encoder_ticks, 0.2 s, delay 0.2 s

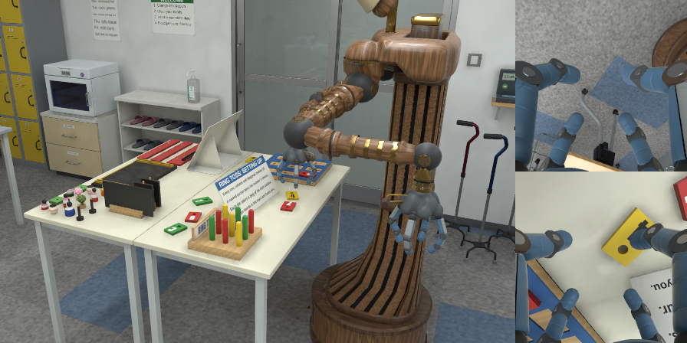R joints 28 60 -109 121 55 -91 78, 413 27 828, 0 -1 -100, 94 34 -1, 104, tips 0 -62 179, 61 0 179, 0 62 179, -61 0 179. L joints 71 80 92 106 -79 -91 -10, -225 738 995, -1 0 -100, 97 -23 -1, 80, tips 0 49 179, 49 0 179, 0 -50 179, -50 0 179. Torso joints 386. Base. Camera -315 2165 1755, 37 -85 -37, -92 -40 1
2368,2736,804,3427,2677,1013,2938,104,0,-62,179,61,0,179,0,62,179,-61,0,179,2857,2954,3096,3249,1147,1018,1937,80,0,49,179,49,0,179,0,-50,179,-50,0,179,386,0,0,2048

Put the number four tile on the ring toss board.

2285,2726,835,3370,2681,1024,2894,103,0,-62,179,61,0,179,0,62,179,-61,0,179,2857,2955,3096,3251,1147,1017,1935,80,0,49,180,49,0,179,0,-49,179,-49,0,179,386,0,0,2048
